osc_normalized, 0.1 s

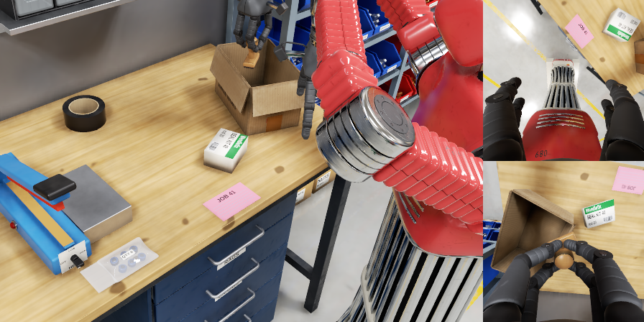R 460 -392 267, 0 1 -100, 59 80 1, 1, tips 18 -9 146, 18 8 146, -18 9 146, -18 -8 146. L 346 -6 331, 0 0 -100, 0 -100 0, 126, tips 18 74 147, 18 -74 147, -18 -74 147, -18 74 147. Camera 520 895 928, -4 -77 -63, -100 -1 7

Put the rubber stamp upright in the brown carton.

[-0.044, -0.131, -0.030, 0.000, 0.000, 0.000, 0.98, 0.000, 0.000, 0.000, 0.000, 0.000, 0.000, 0.000, 0.000, 0.000, 0.000, 0.000, 0.000, 0.000, 0.000, 0.000, 0.000, 0.000, 0.000, -1.00, 0.000, 0.000, 0.000, 0.000, 0.000, 0.000, 0.000, 0.000, 0.000, 0.000, 0.000, 0.000]
